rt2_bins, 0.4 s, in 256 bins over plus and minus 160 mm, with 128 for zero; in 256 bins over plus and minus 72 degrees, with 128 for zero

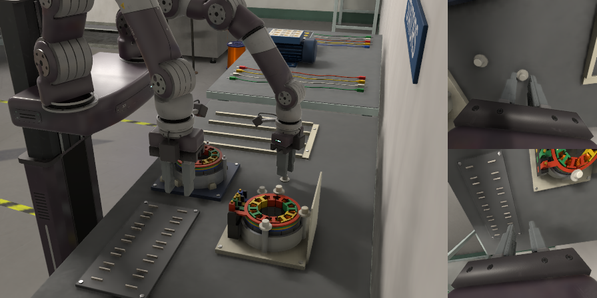R 396 -343 189, 0 0 -100, 100 0 0, 30. L 541 66 28, -1 0 -100, 33 94 0, 25. Base. Camera 724 -1087 687, -27 85 -46, 95 30 -1

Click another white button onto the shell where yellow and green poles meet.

0 128 128 128 128 128 128 175 128 129 117 128 128 128 187 128 128 128
